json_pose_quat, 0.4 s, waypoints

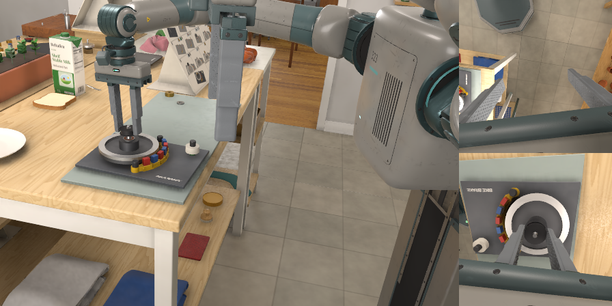R 637 -262 95, -6 3 -100, 88 -47 -7, 43. L 459 243 353, 0 0 -100, 0 100 0, 128. Base. Camera 514 784 565, -12 -88 -45, -99 9 7
{"right": {"position": [0.637, -0.262, 0.095], "rotation": [0.030, -0.856, -0.515, 0.017], "gripper": 0.043}, "left": {"position": [0.459, 0.243, 0.353], "rotation": [0.001, 0.001, -1.000, 0.000], "gripper": 0.128}, "base": [0.000, 0.000, 0.000]}

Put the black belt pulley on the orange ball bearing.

{"right": {"position": [0.636, -0.262, 0.082], "rotation": [0.006, -0.857, -0.516, 0.002], "gripper": 0.033}}
